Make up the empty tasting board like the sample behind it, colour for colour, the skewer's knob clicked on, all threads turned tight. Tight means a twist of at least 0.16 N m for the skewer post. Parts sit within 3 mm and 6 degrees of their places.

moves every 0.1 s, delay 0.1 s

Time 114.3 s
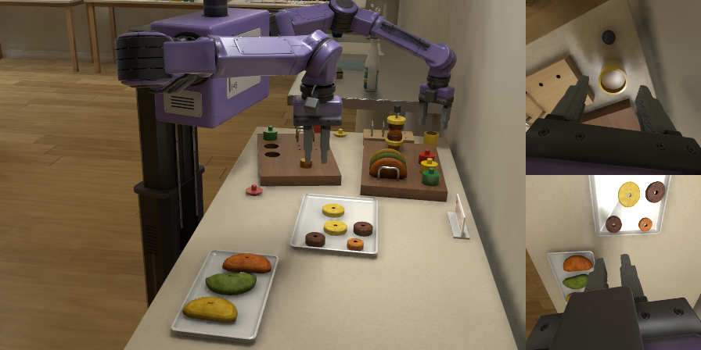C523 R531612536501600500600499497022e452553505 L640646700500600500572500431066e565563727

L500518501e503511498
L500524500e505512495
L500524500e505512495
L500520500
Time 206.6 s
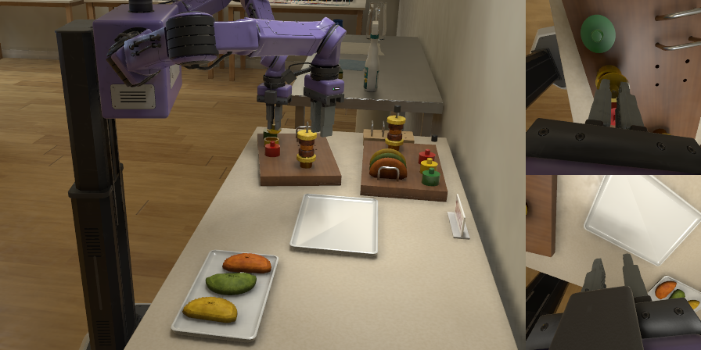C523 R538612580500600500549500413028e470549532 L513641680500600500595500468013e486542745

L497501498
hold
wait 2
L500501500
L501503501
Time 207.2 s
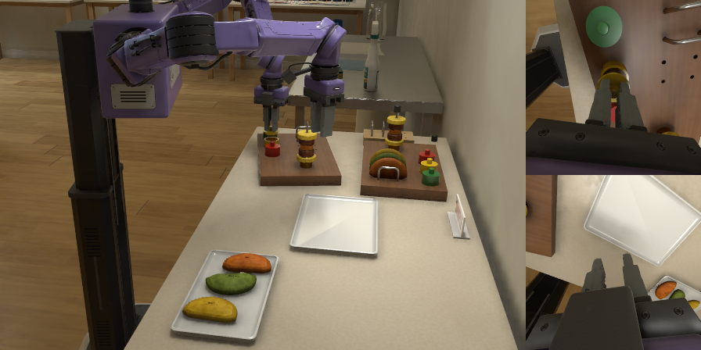C523 R538612580500600500549500413028e470549532 L511642678500600500595500467013e486542744

L501506501500499500500
L501507501
L501507501
L501507500
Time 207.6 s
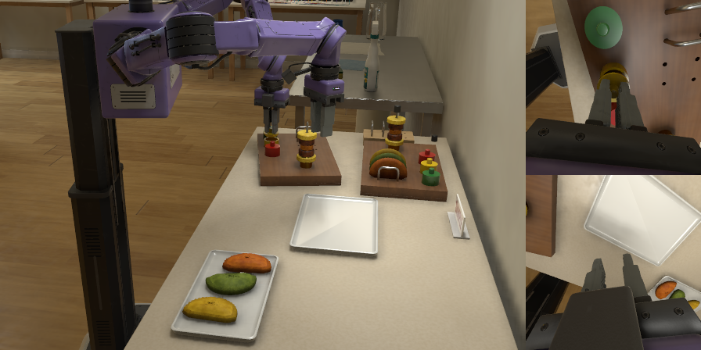C523 R538612580500600500549500413028e470549532 L511644678500600500595500468013e487542744

L500507500
L500508500
L499508500
L500508500
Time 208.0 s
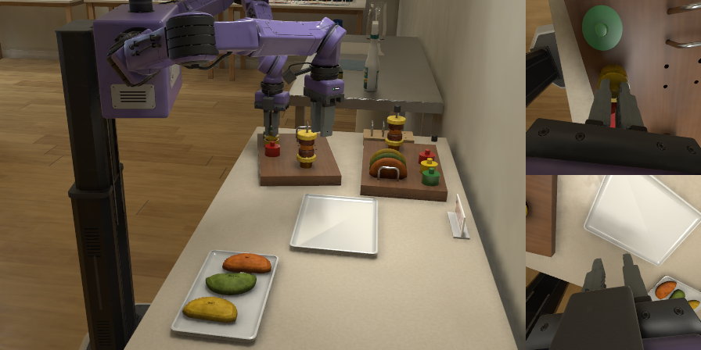C523 R538612580500600500549500413028e470549532 L511646679500600500595500468013e488543743

L500506500
hold
hold
hold
L499501500500500500515
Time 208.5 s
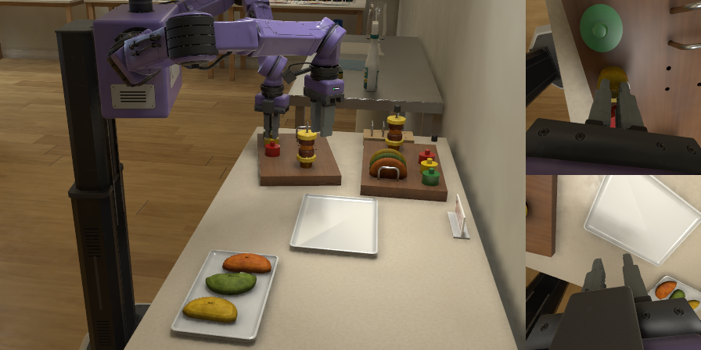C523 R538612580500600500549500413028e470549532 L511648679500600500595500468013e488544743

hold
hold
hold
L500497500
L500492500
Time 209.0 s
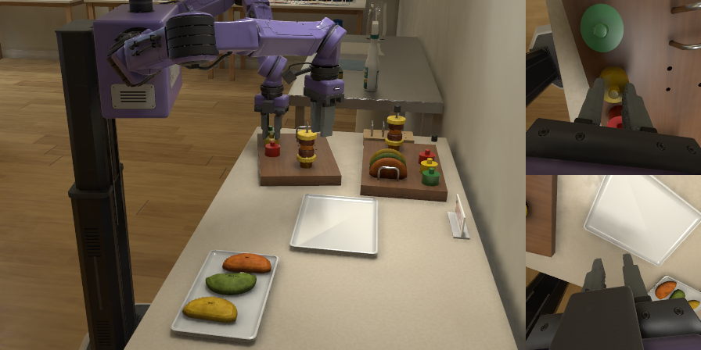C523 R538612580500600500549500413028e470549532 L511649679500600500595500468028e488544743

L500481500e493493506
L500468500e488486509
L502455506e481481515
L506443517e472478523
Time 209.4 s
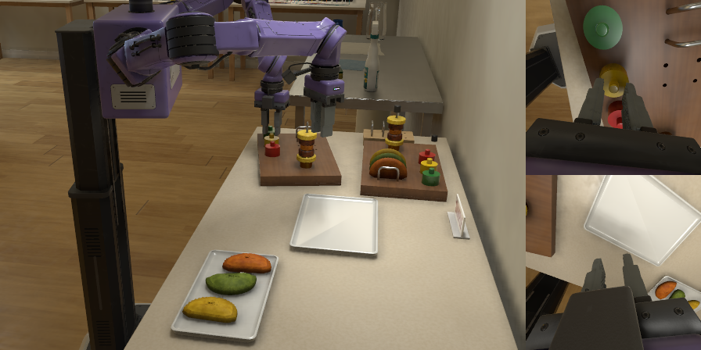C523 R538612580500600500549500413028e470549532 L511644678500600500595500468028e487542744

L508437526e466479529
L509434531e463482530
L508441529e467485525
L506453523e475490517
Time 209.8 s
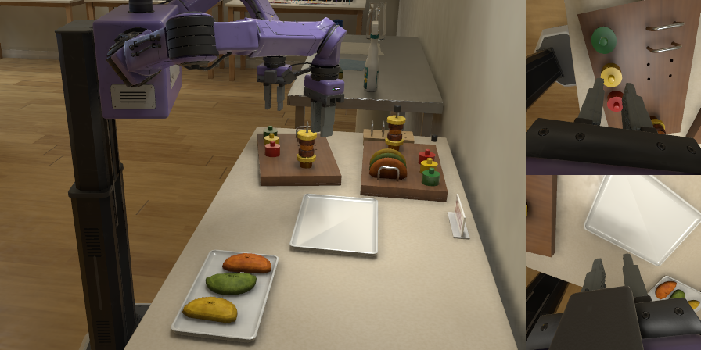C523 R538612580500600500549500413028e470549532 L513625685500600500595500468028e477535753

L504469514
L503484507
hold
hold
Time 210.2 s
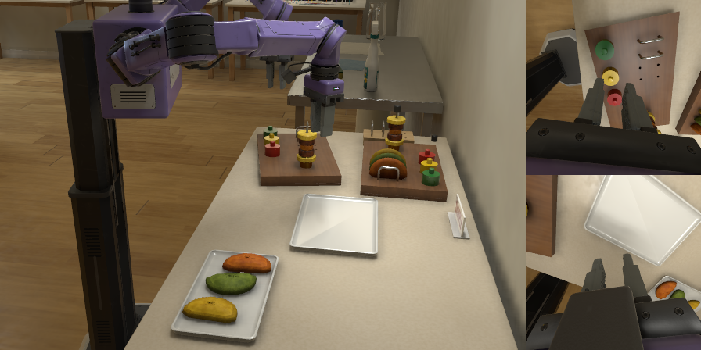C523 R538612580500600500549500413028e470549532 L515612691500600499595500468028e470533757

L500500501
hold
B500500499
B504500493
B511500481
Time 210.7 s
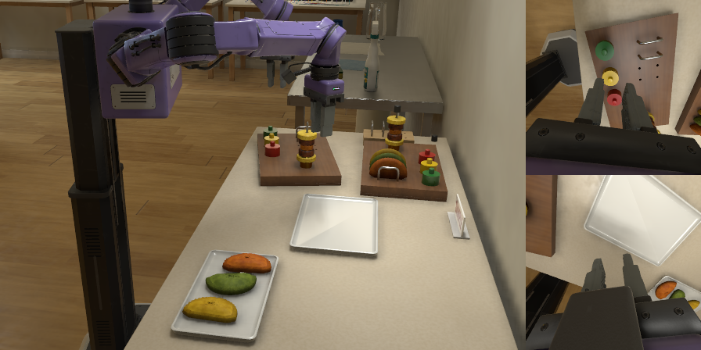C523 R538612580500600500549500413028e470549532 L515612691500600500595500468028e470533757

R501500499 B520499466
R502502498 L503501498 B528499453
L504501497 B535498443
R501502497 B540498435
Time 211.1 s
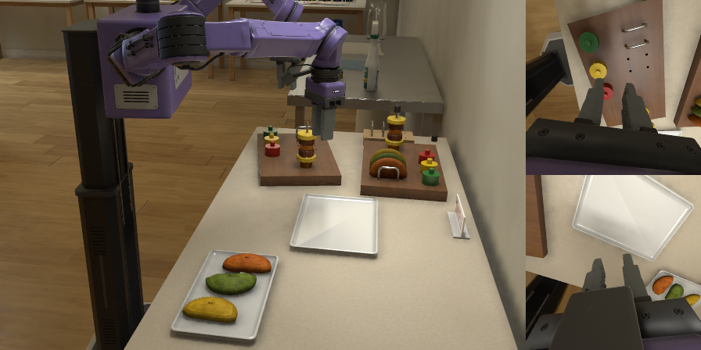C523 R538611570500600500541500409028e467549527 L525612682500600500592500460028e486533752

R500500498500501500500 B544497428
B546497424
B546497422
B545497424
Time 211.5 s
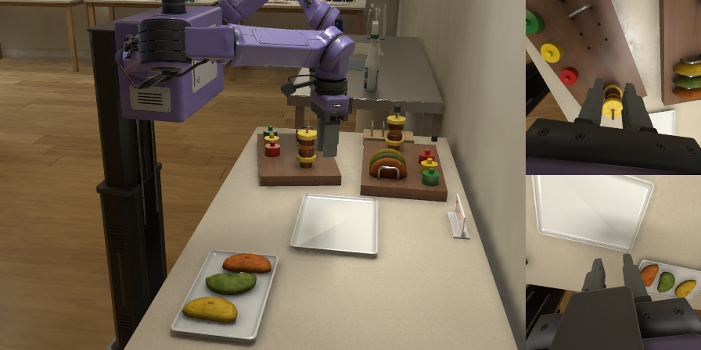C523 R538612547500600500524500403028e458549517 L545612660500600500583500445028e523532733

B543497428
B540497435
B534498445
B527499457
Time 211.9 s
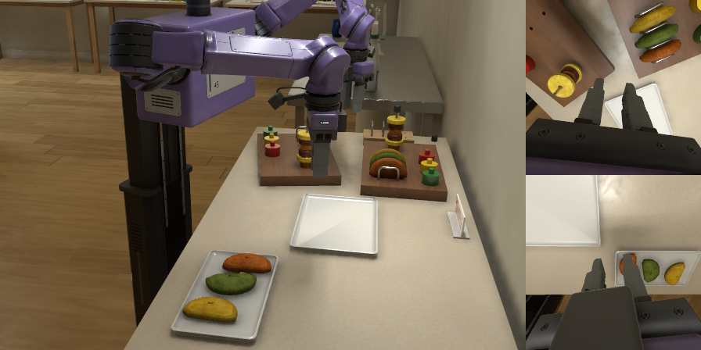C523 R531612517500600500499500400028e447549508 L564612625499600500568501426028e556532705

R499499502 B519499469
B511499481
L498499503
R500499503 L499499503
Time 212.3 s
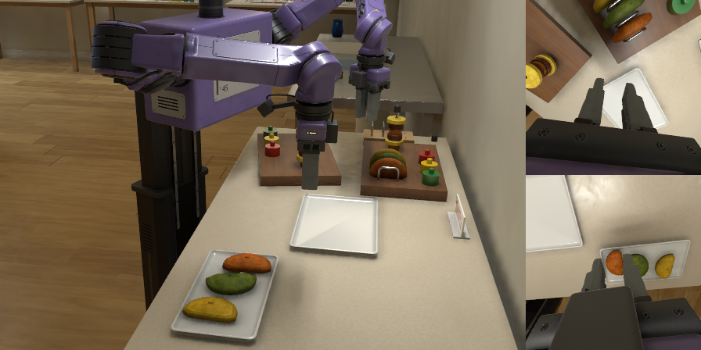C523 R526612506500600500489500401028e442549505 L570612610499600500560501420028e570532690

hold
hold
hold
L500500499
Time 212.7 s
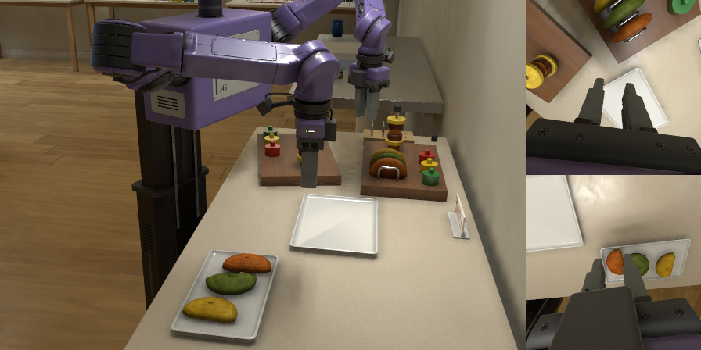C523 R526612507500600500490500401028e442549505 L569612611500600500560500420028e570532691

hold
hold
hold
hold
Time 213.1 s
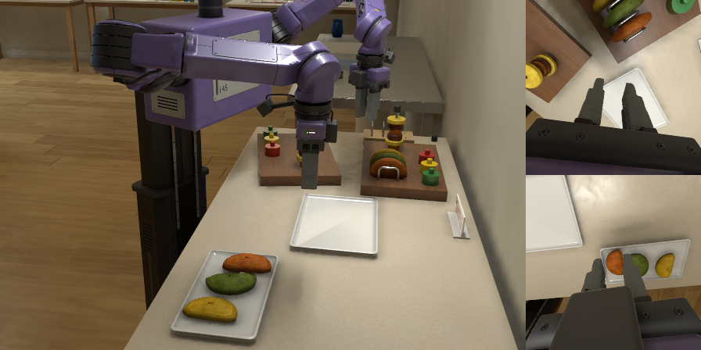C523 R526612506500600500489500401028e442549505 L569612610500600500560500420028e570532691

hold
L506500507 B500500500
L512500517500499500500
L525500534500497500500
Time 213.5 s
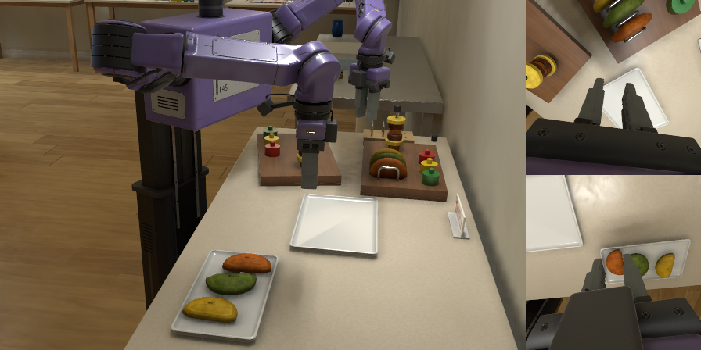C523 R526612506500600500489500401028e442549505 L570612611500600500560500420028e570533691

L535501549500496500500
L543501559500495500500e491530558
L547502564500496500512e488537560
L548502567500495500500e484542558
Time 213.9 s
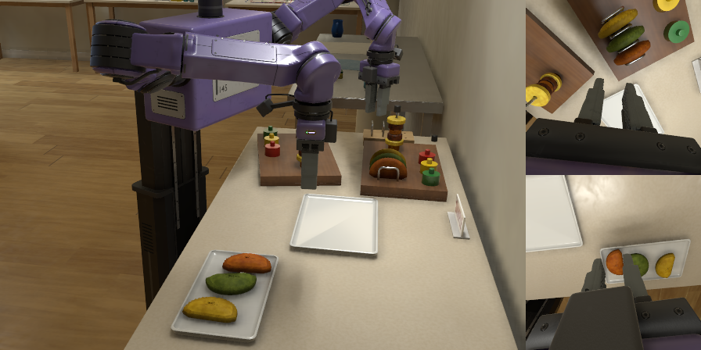C523 R526612506500600500489500401028e442549505 L579612624500600500563500422028e568538705

L549502567501495500500e483545551
L549502568501495499500e481545544
L549502568501495499500e482543535
L549502568501495499500e483541528
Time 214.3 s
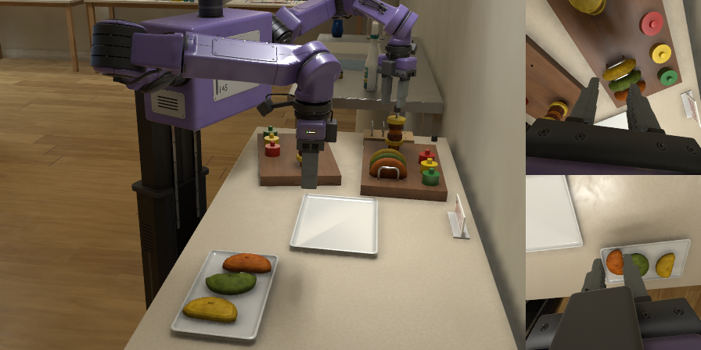C523 R526612506500600500489500401028e442549505 L595612645499600499567500426040e563552723

L549504567501495500500e487540521
L548509566501496500500
L547517565502496500500
L545528562502496499500
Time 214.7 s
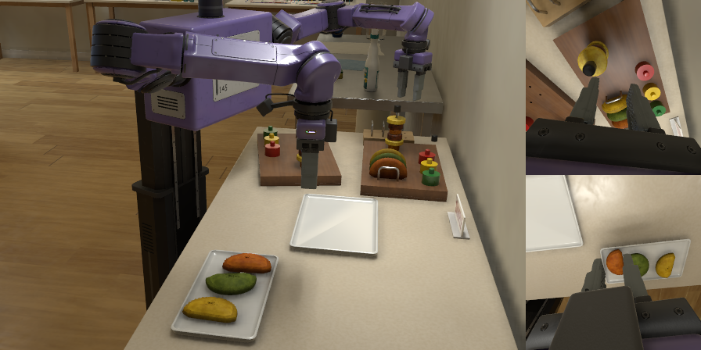C523 R526612506500600500489500401028e442549505 L609613664500600499570499429040e558566731

L542537559501495499500
L540545556501495499500
L540549555501496499500
L539552554501496499500
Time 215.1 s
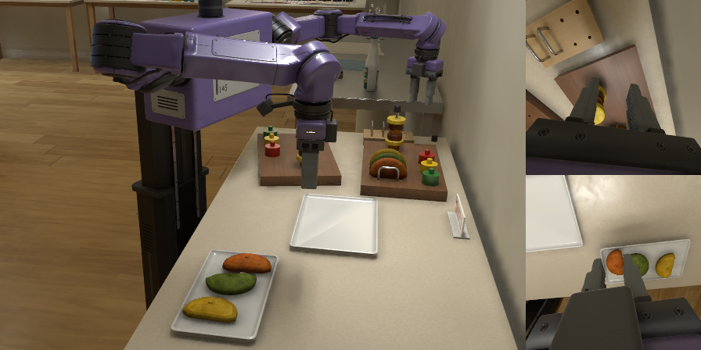C523 R526612506500600500489500401028e442549505 L625624685499600499574500433040e556571733

L539552554501497499500
L539551553501496499500
L537548550
L532539541501497498500
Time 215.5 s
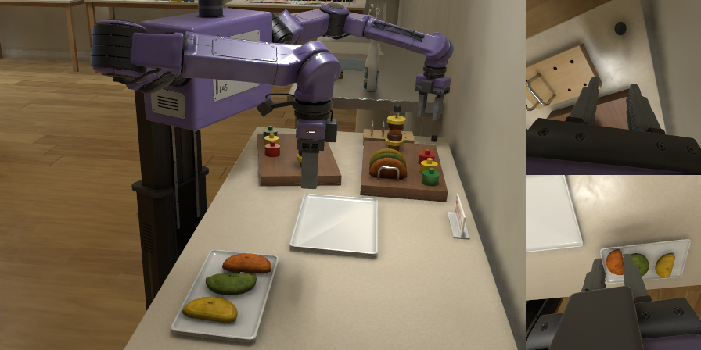C523 R526612506500600500489500401028e442549505 L637641702498600499577501436040e560566729

L525528529
L516516516
hold
hold
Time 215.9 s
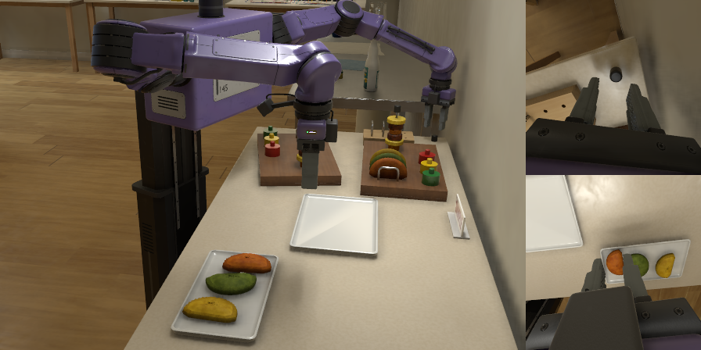C523 R526612506500600500489500401028e442549505 L645652713499600500578501438040e568565720

L501500501
hold
hold
L500504500
L500509500
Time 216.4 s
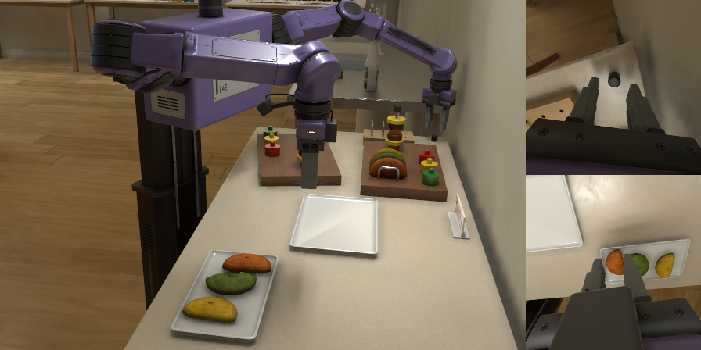C523 R526612506500600500489500401028e442549505 L646652714500600500578500438040e569565719

L500518500
L501524500
L501524500
L501519499
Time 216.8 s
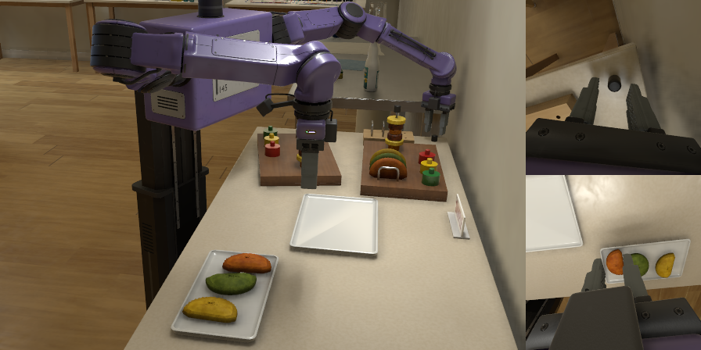C523 R526612506500600500489500401028e442549505 L646657714500600500578500438040e570566717

L501511500
hold
L500501500
L500500500500500500460
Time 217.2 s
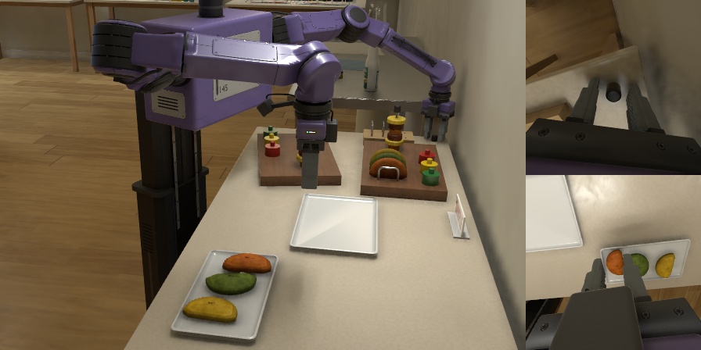C523 R526612506500600500489500401028e442549505 L646662714500600500578500438040e572568715

hold
hold
hold
hold
hold
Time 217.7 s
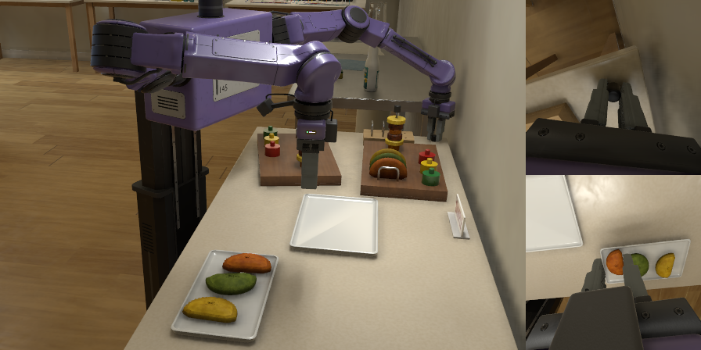C523 R526612506500600500489500401028e442549505 L646662714500600500578500438019e572568715

L500494500
L499487500
L495472499
L490458497
L482443496e468495540
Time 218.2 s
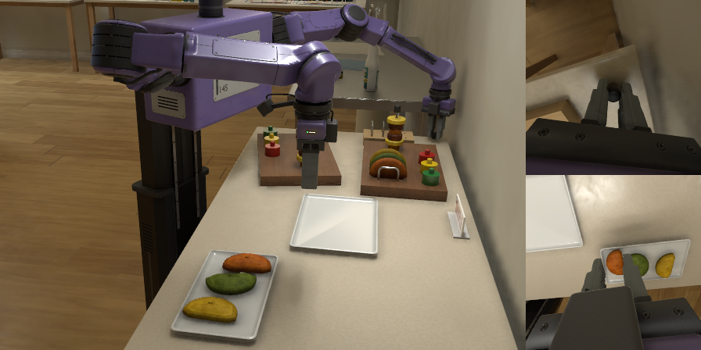C523 R526612506500600500489500401028e442549505 L646659714500600500578500438019e571567716

L474434494e459512546
L468430491
L467428490
L466429490
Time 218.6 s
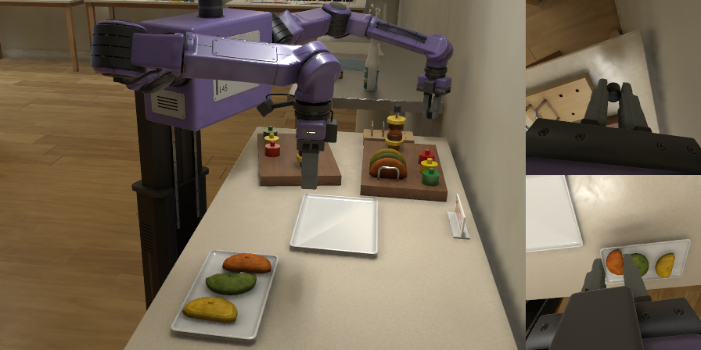C523 R526612506500600500489500401028e442549505 L639639712500600500578500438019e559568731

L467433492
L472445495
L479459497
L487476499e496497503
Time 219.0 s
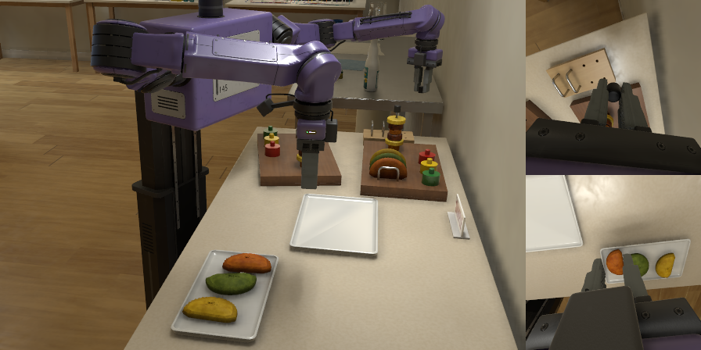C523 R526612506500600500489500401028e442549505 L629618709501600500578499438019e551580736

hold
hold
hold
hold
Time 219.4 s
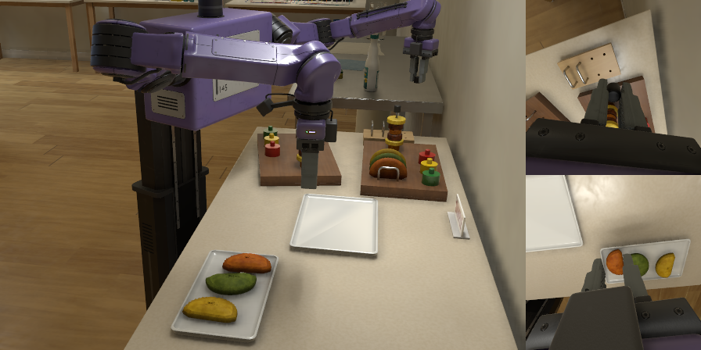C523 R526612506500600500489500401028e442549505 L626612709500600500578500438019e550579737

hold
B497500504
B488500516
B475499534
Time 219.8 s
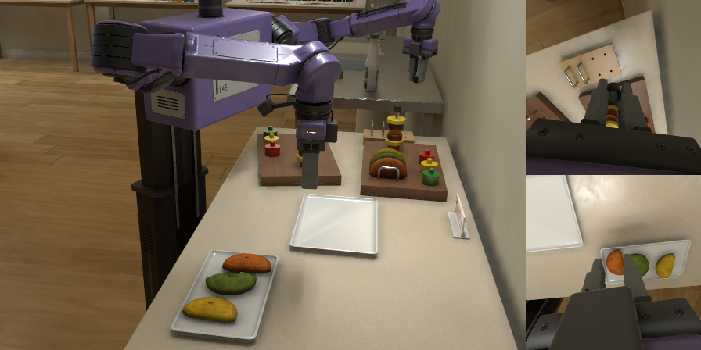C523 R526612507500600500490500400028e442549505 L625612710500600501579501438019e550579737

R498498504 L496499504499499499500 B463498550
R497496506 B455498561
L495499505 B450497565
B450497567
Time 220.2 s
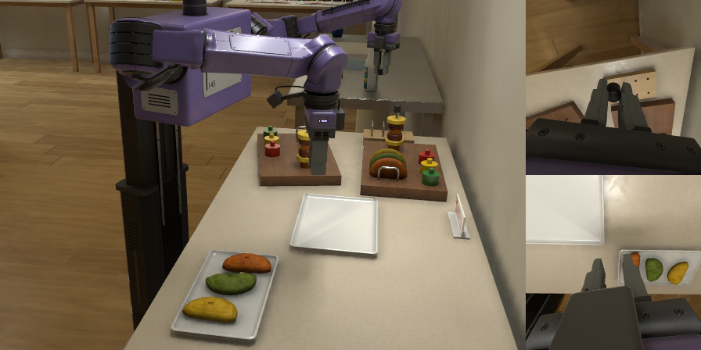C523 R531612527500600500505500400028e448549511 L597612742500600500587500452019e523580755

B453497562
B461498551
B472499536
L502500498 B486500519
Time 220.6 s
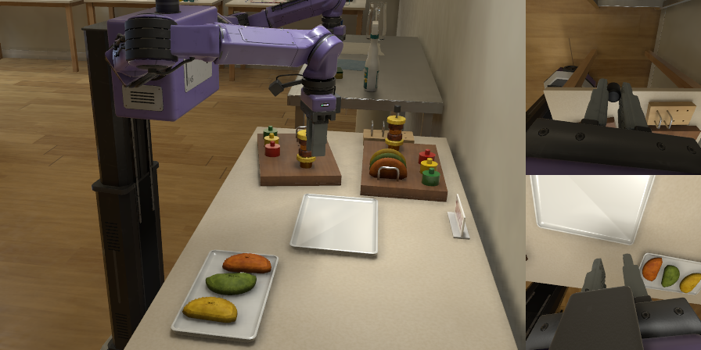C523 R532611549500600500522500403028e454548520 L560612773501600500595499467019e483580774

R503502497 L504500497
R504503496 L506501496
hold
L500500499
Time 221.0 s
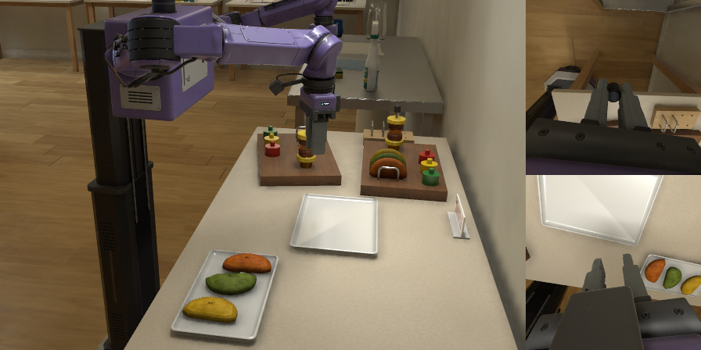C523 R533612551499600500524500403028e454549522 L557612775500600500595500469019e476580776

hold
hold
hold
hold
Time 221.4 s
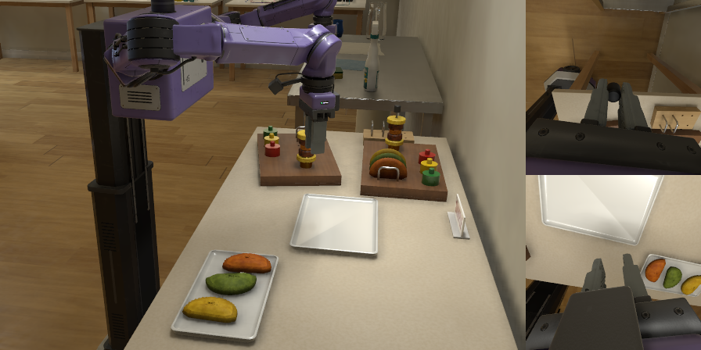C523 R532612552500600500524500403028e454549522 L556612776500600500595499469019e476580776

hold
hold
hold
hold
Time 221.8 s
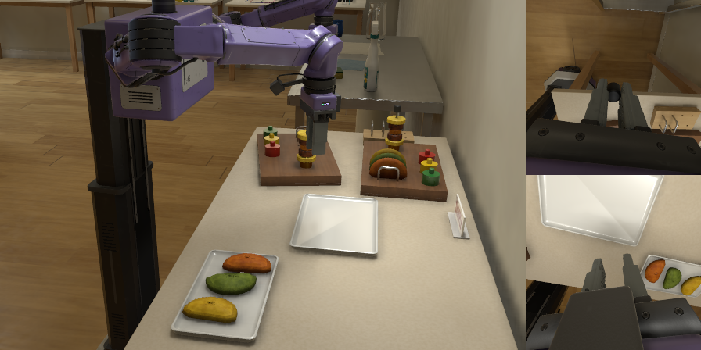C523 R532612551500600500524500403028e455549522 L557612775500600500595500469019e476580776

L500500498
L499499490
L497497479
L493494461500499500500
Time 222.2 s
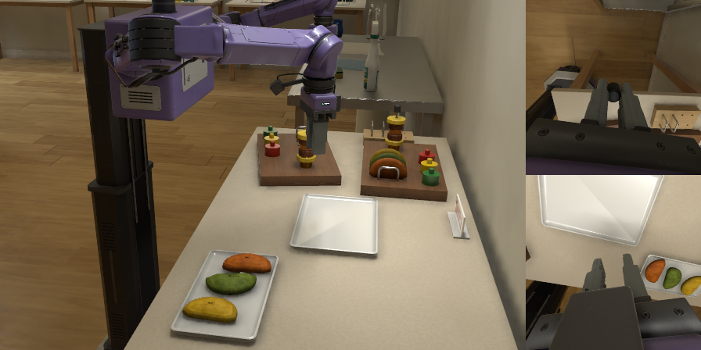C523 R533612551500600500524500403028e455549522 L557612774500600500595500469019e476580776

L490492444
L488491430500498500500
L488491423
L487492419499498501500
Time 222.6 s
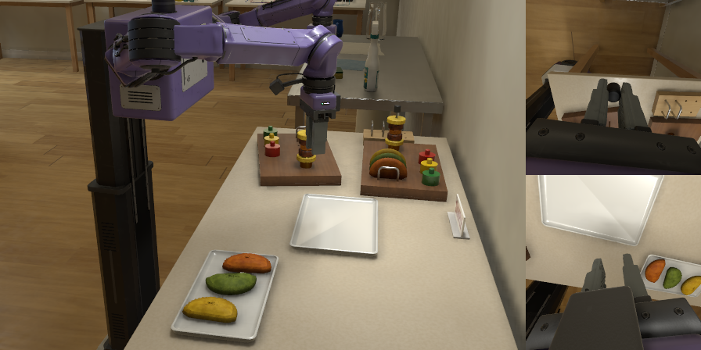C523 R532612551500600500524500403028e455549522 L554610760501600501595499470019e475579776

L487494418499498501500
L486496418
L486497418499498500500
L486498418499498500500
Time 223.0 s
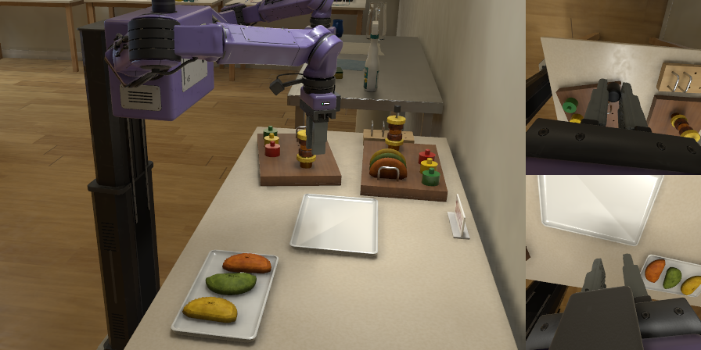C523 R532612551500600500524500403028e455549522 L550607730500600501596500473019e480572775

L486499418
L486501418499498501500
L486502418
L486504418499498500500
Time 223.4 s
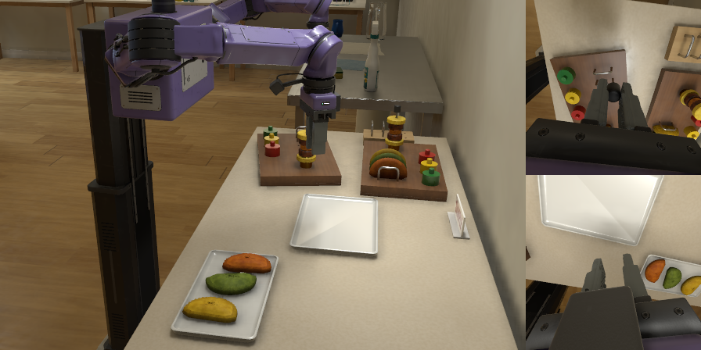C523 R532612551500600500524500403028e455549522 L545607704500600501597500475019e491559770

L486505418499498500500
L486506418e542463446
L487508418498498500500e540469442
L487509417e539476436
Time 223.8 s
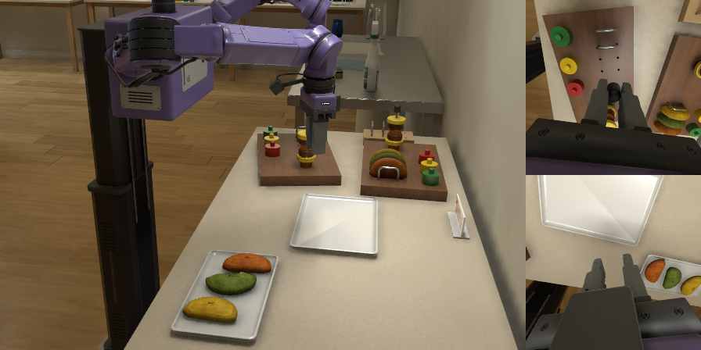C523 R532612551500600500524500403028e455549522 L541608678500600502597501477019e505544755

L487510418498498500500e535480431
L487511419e530485430
L487512424499498500500e525491430
L489510437
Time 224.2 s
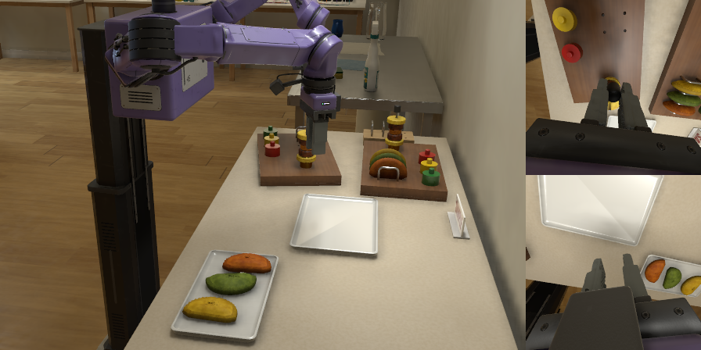C523 R532612551500600500524500403028e455548522 L537612653500600501598501479019e517536734

L492508453
L496505472
L498502487
hold
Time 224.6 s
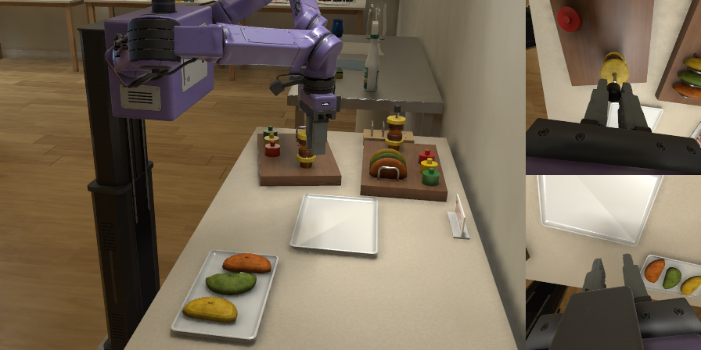C523 R532612551500600500524500403028e455548522 L534614638500600501598501480019e521535717

hold
hold
hold
L501501499
L502503500
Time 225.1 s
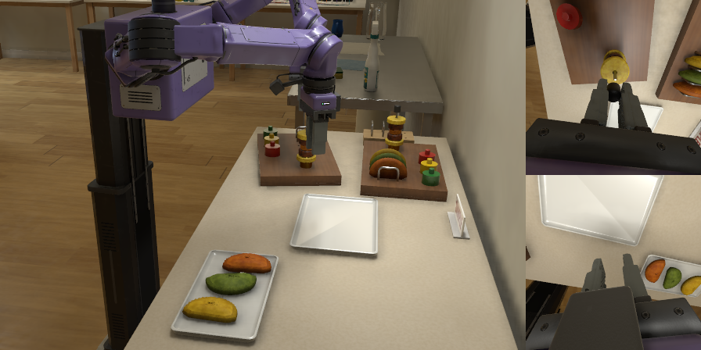C523 R532612551500600500524500403028e455549522 L534614637500600501598500480019e521535716

L502505500
L502507500
L501507500
L501507500
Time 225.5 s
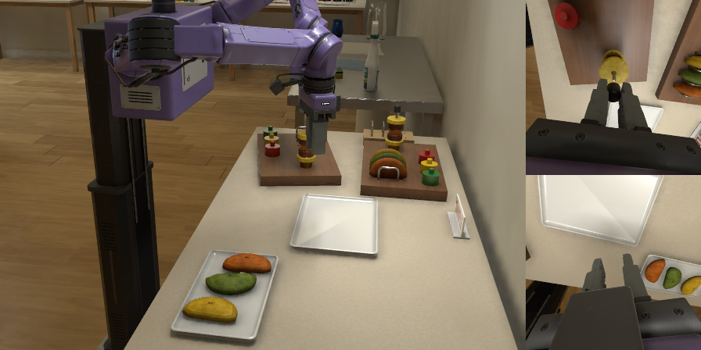C523 R532612551500600500524500403028e455549522 L535616637500600501598500480019e522536716

L500507500
L500508500
L500508500
L500508500
